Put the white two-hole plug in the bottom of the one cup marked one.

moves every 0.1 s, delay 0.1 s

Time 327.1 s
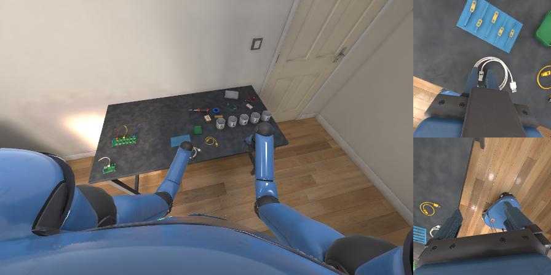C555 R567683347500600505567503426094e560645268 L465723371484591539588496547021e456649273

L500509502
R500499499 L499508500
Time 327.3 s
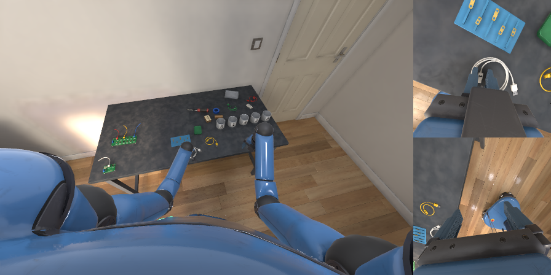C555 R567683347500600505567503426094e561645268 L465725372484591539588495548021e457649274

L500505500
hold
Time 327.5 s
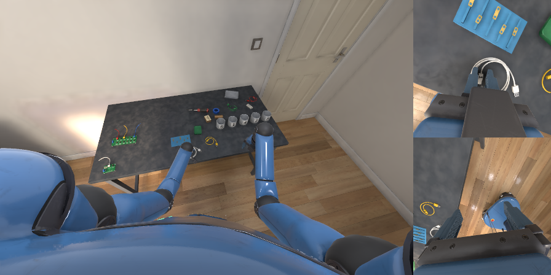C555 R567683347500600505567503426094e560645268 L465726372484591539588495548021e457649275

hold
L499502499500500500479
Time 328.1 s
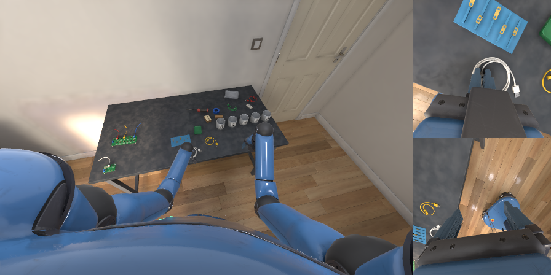C555 R567683347500600505567503426094e561645268 L465726372484591539588495548010e457649275

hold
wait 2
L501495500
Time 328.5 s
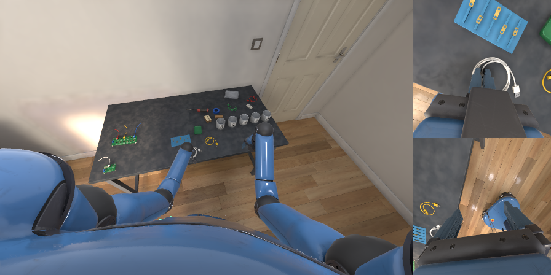C555 R567683347500600505567503426094e561645268 L465726372484591539588495548010e457649275

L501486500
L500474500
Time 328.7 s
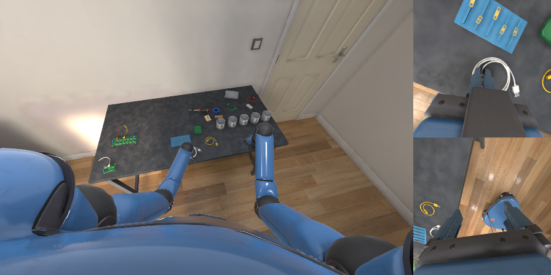C555 R567683347500600505567503426094e561645268 L465724372484591539588495548010e457649274

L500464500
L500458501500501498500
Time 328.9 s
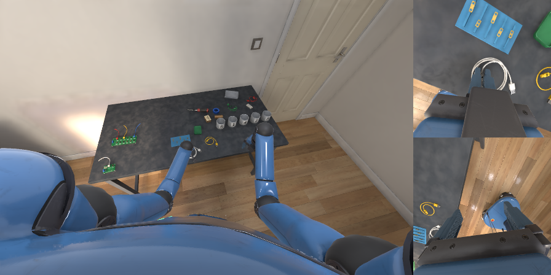C555 R567683347500600505567503426094e561645268 L465717371484591539588495548010e456649272

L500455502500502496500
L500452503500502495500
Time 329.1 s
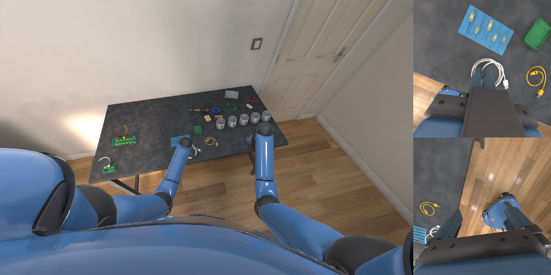C555 R567683347500600505567503426094e560645268 L465707372487591539588493547011e455650271

L500449504501503494500
L501448505501503494500
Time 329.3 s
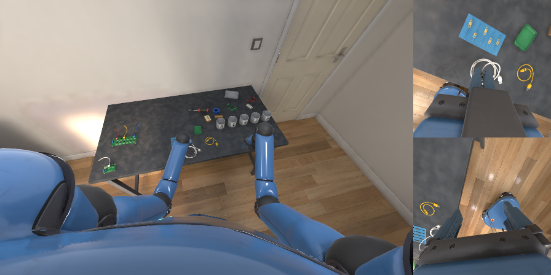C555 R567683347500600505567503426094e561645268 L465696373491591540589489545010e455650271

L501449505501503494500
L500454504501503494500
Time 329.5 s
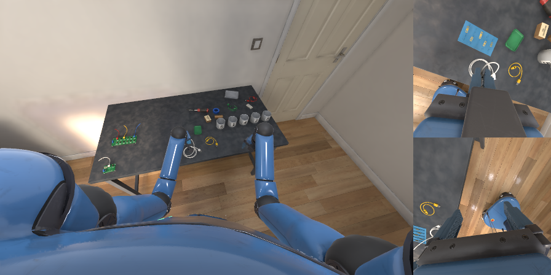C555 R567683347500600505567503426094e561645268 L465685374497591541589484543010e455649273

L501460503500502494500
L501470503500501496500
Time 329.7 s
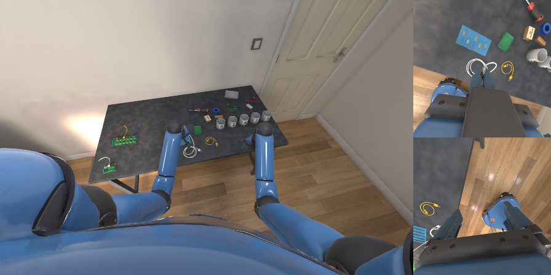C555 R567683347500600505567503426094e561645268 L465675374502591542589480541010e454648276

L500481502500501498500
L500491501500501499500
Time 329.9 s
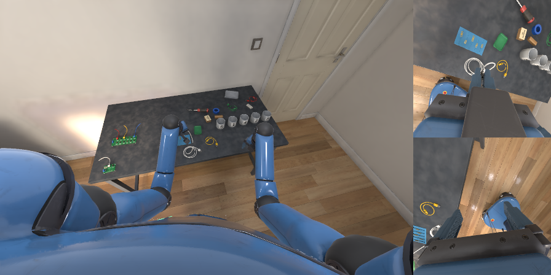C555 R567683347500600505567503426094e561645268 L466669375504591542589477540010e454648278

L500497500
L500499500
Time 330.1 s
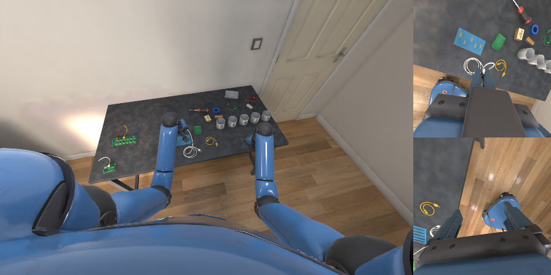C555 R567683347500600505567503426094e561645268 L466668375505591542589477539010e454648278

hold
hold
B502499500
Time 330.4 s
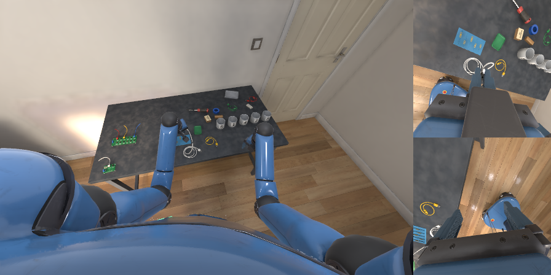C555 R567683347500600505567503426094e561645268 L465668375505591542589477539010e454648279

B505498500
B509496500
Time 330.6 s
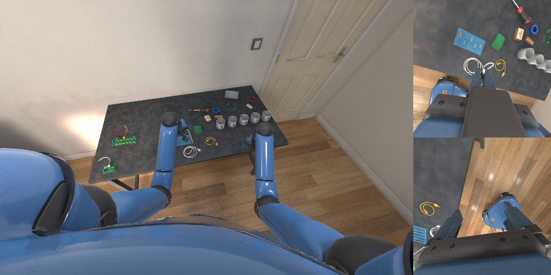C555 R567683348500600505567503426094e561645269 L466668375505591542589477539010e455648279

B512494500
B516492500
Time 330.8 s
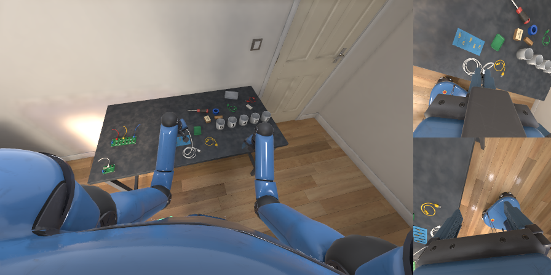C555 R567683348500600505567503426094e562645269 L466668375505591542589477539010e455648280

B519491500
B522490500
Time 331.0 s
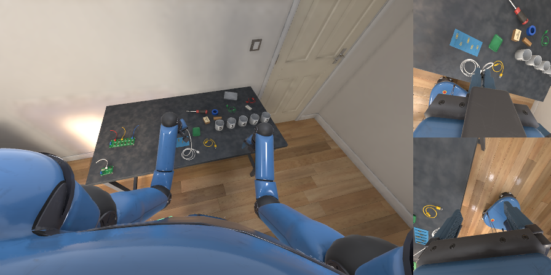C555 R567683347500600505567503426094e561645269 L466668375505591542589477539010e455648280

B525489500
B528487500
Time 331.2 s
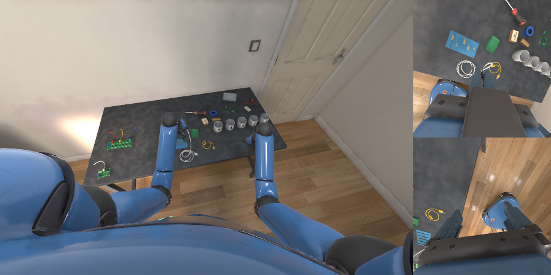C555 R567683347500600505567503426094e561645269 L465668375505591542589477539010e455648280

B529486501
B531486501
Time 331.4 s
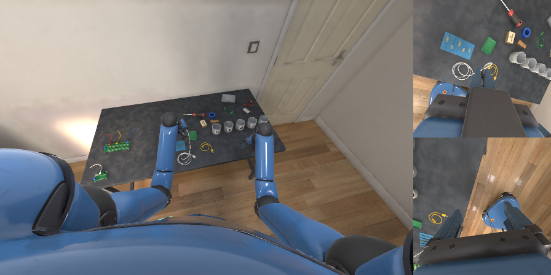C555 R567683347500600505567503426094e562645270 L466668375505591542589477539010e456648280

B533485500
B534484500
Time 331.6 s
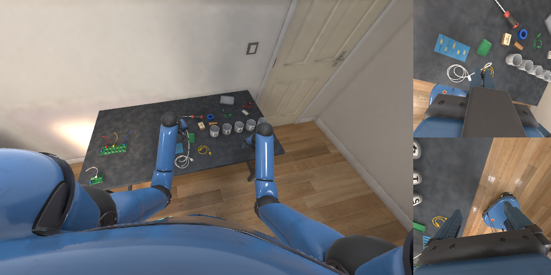C555 R567683347500600505567503426094e562645270 L465668375505591542589477539010e456648280

B535483500
B535483500
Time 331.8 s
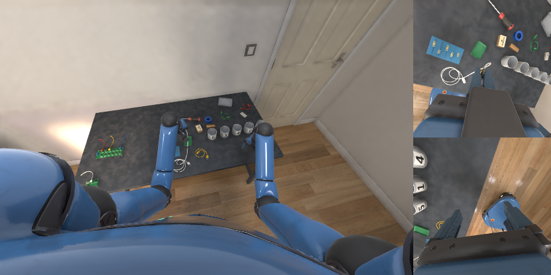C555 R567683347500600505567503426094e562645270 L466668375505591542589477539010e456648280

B535484500
B535484500
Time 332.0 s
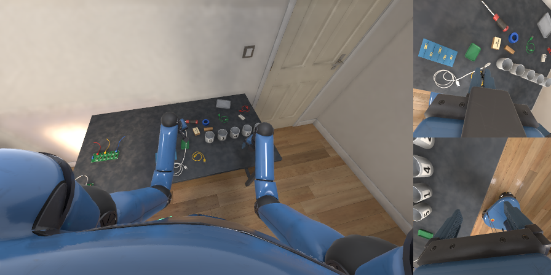C555 R567683347500600505567503426094e562645269 L465668375505591542589477539010e455648280

B535484500
B534484501
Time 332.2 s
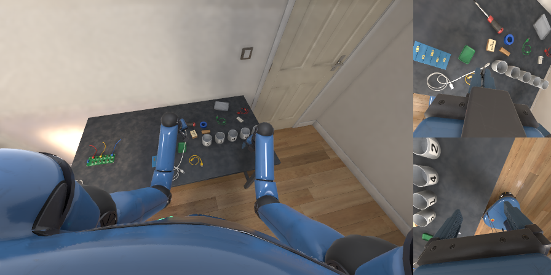C555 R567683347500600505567503426094e562645270 L465668375505591542589477539010e456648280

B532485501
B530486500
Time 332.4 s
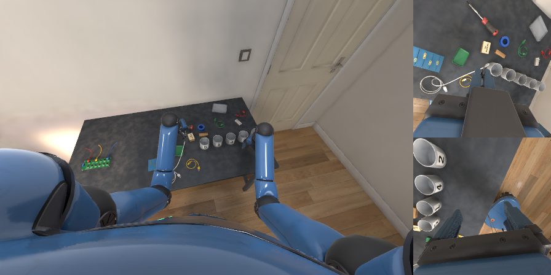C555 R567683347500600505567503426094e562645269 L465668375505591542589477539010e455648280

B528487500
B526488500
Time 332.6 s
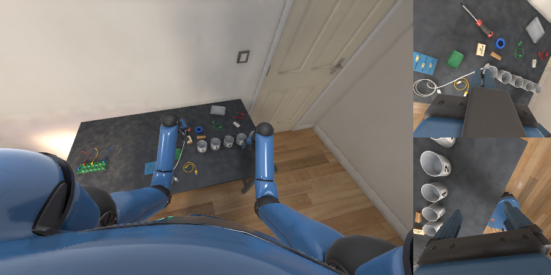C555 R567683347500600505567503426094e561645269 L465668375505591542589477539010e455648279

B523489500
B520491500
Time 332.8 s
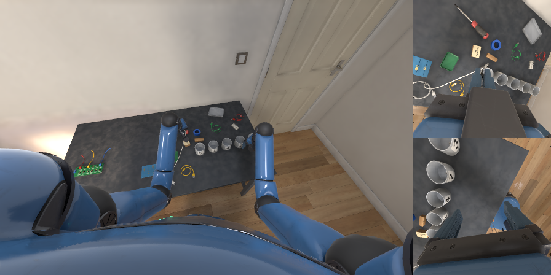C555 R567683347500600505567503426094e561645269 L465668375505591542589477539010e455648279

B517492500
B514494500
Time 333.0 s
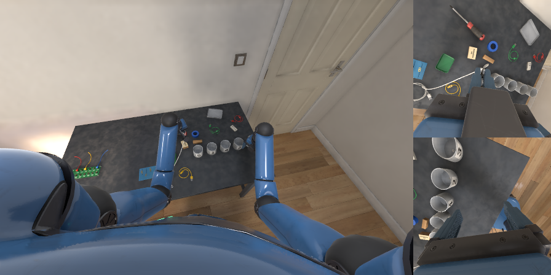C555 R567683347500600505567503426094e561645268 L465668375505591542589477539010e455648279

B511495500
B507497500
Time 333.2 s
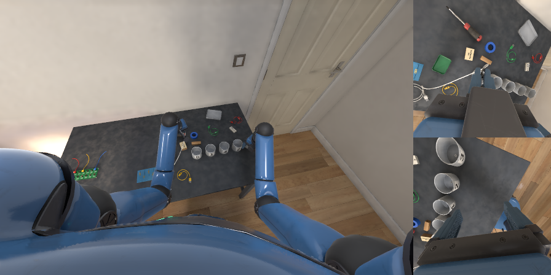C555 R567683347500600505567503426094e561645268 L465668375505591542589477539010e454648279

hold
hold
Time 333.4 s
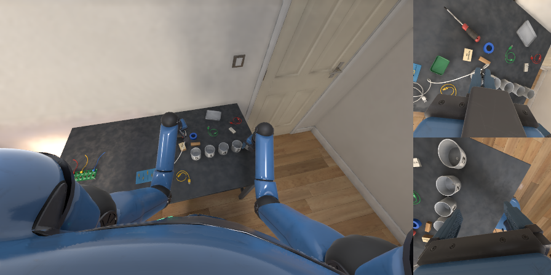C556 R567683347500600505567503426094e560645267 L465668375505591542589477539010e454648278

hold
hold
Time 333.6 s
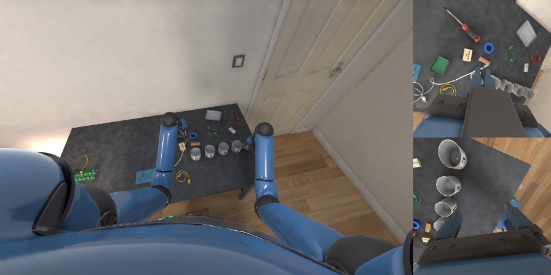C555 R567683347500600505567503426094e560645268 L465668375505591542589477539010e454648278

hold
hold
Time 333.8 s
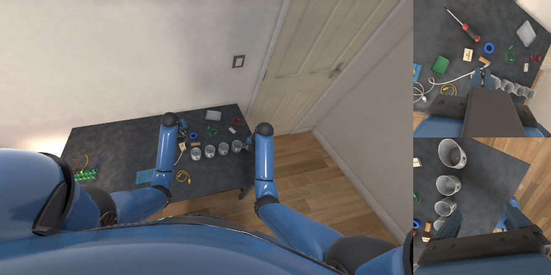C555 R567683348500600505567503426094e561645268 L466668375505591542589477539010e455648279

hold
hold
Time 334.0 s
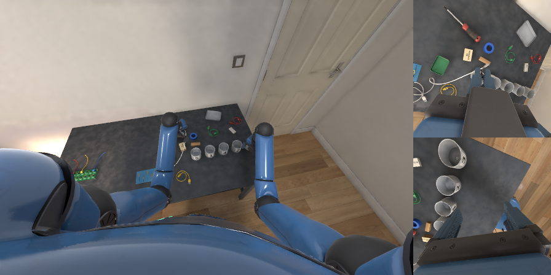C555 R567683347500600505567503426094e560645268 L465668375505591542589477539010e454648278

hold
hold
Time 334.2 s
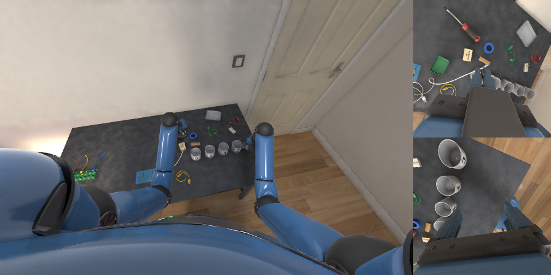C555 R567683347500600505567503426094e560645268 L465668375505591542589477539010e454648278

L505504499499500500500
L512509499497500500500
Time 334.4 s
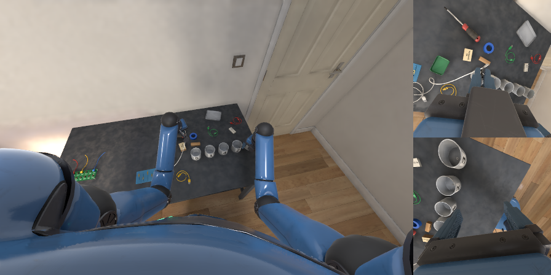C555 R567683347500600505567503426094e561645268 L466668375505591542589477540010e455648279

L520516498496500500500
L526521497494500500500
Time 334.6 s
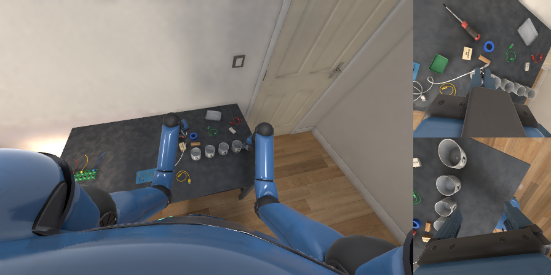C555 R567683347500600505567503426094e561645268 L469671375505592539589478540010e456648279

L531525496493500500500
L534527495492500500500
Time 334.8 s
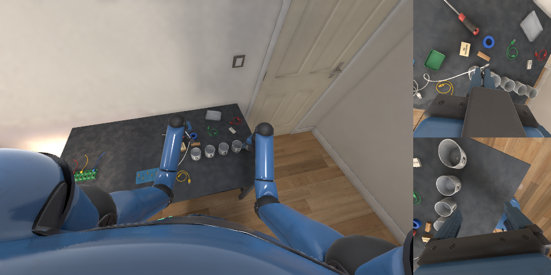C555 R567683347500600505567503426094e561645268 L475676374505594534589480541010e458647280

L535529495492501500500
L536528495492501500500
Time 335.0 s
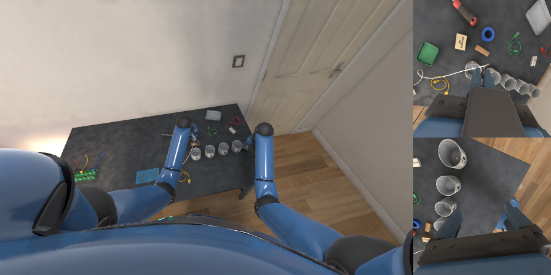C555 R567683347500600505567503426094e561645268 L483683373505596528589483542010e461646283

L536528495492500500500
L535528496492500500500
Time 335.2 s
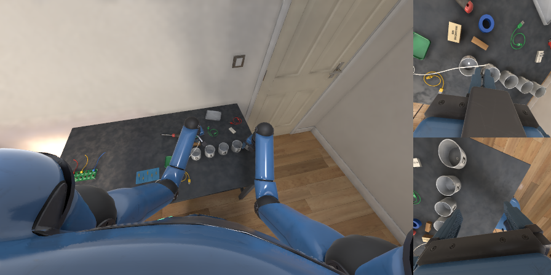C555 R567683347500600505567503426094e561645268 L491689372504597522589486543010e464644285

L532526495493500500500
L528522496494500499500
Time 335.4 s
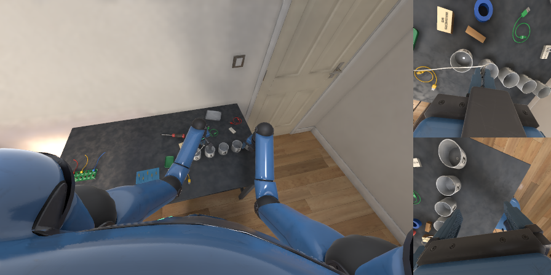C555 R567683347500600505567503426094e560645268 L499696371504599516589490544010e467642289

L521516497495501499500
L513510498497501500500
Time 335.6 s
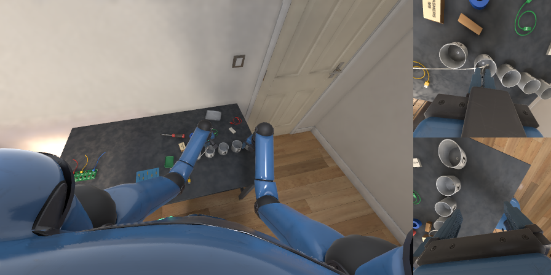C555 R567683347500600505567503426094e560645268 L505700370504599511589491544010e470640291

L506504499499500500500
L502501499
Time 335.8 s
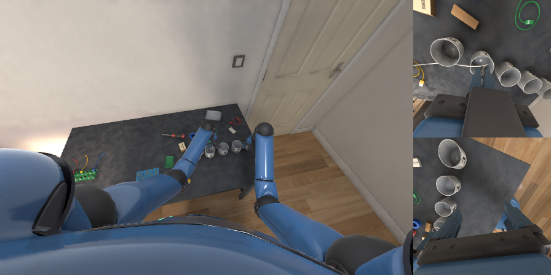C555 R567683347500600505567503426094e560645268 L507702370504599510590492544010e471640292

hold
hold
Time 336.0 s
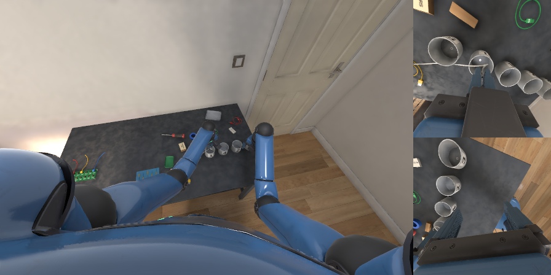C555 R567683347500600505567503426094e561645268 L507702370504599510589492544010e471640292

hold
hold
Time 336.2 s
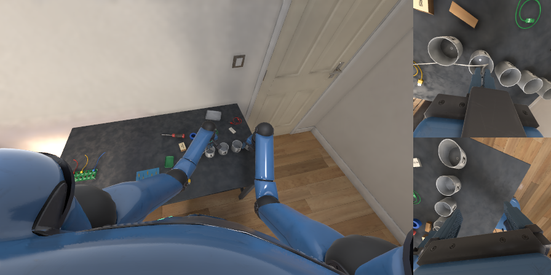C555 R567683347500600505567503426094e560645268 L507702370504599510589492544010e471640292

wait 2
L499505500
L499512501
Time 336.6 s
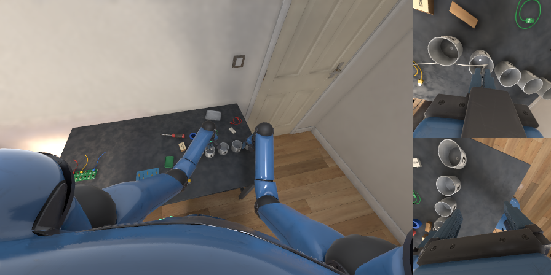C555 R567683347500600505567503426094e561645268 L507703370504599510589492544010e471640292

L500518501
L500522502
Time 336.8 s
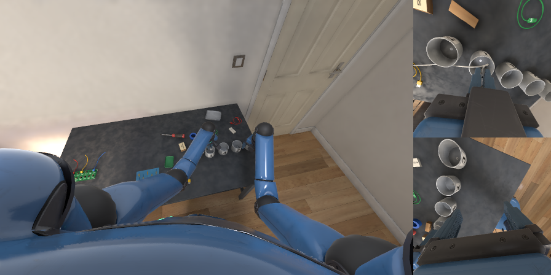C555 R567683347500600505567503426094e561645268 L507706370504599509589492544010e471639293

L501524502
L501524502
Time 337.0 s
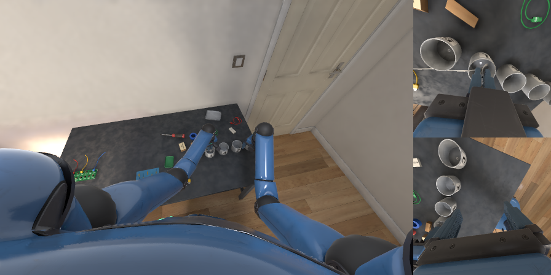C555 R567683347500600505567503426094e561645268 L507712371504599509589492544010e472638294

L501522502
L501519502
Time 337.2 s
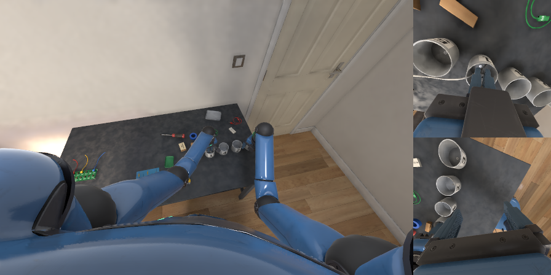C555 R567683347500600505567503426094e561645268 L507717371504599509589492544010e472637296

L500515501
L500510501
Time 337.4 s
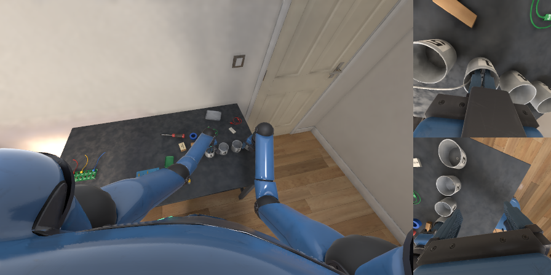C555 R567683347500600505567503426094e560645268 L508721371504599509589492544010e473636298

L500509500
L501508500
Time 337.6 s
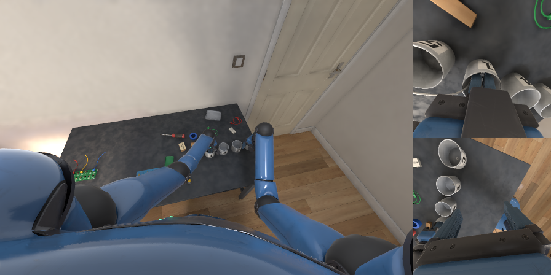C555 R567683347500600505567503426094e561645268 L508723372504599510589492544010e474635299

L501504500
L500501500
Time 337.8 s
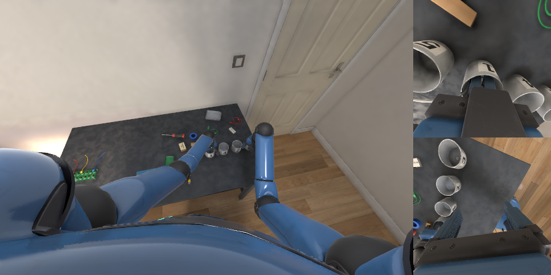C555 R567683347500600505567503426094e561645268 L508725372504599510589492544010e474634300

hold
hold
hold
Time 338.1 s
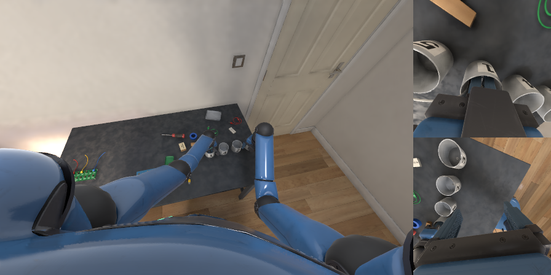C555 R567683347500600505567503426094e561645268 L508725372504599510589492544010e474634300

hold
L500501500499500500510
L500501500499500500508
hold
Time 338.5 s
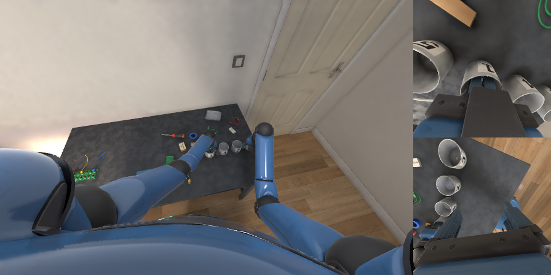C555 R567683347500600505567503426094e561645268 L508725372504600509589492544010e474634301

hold
hold
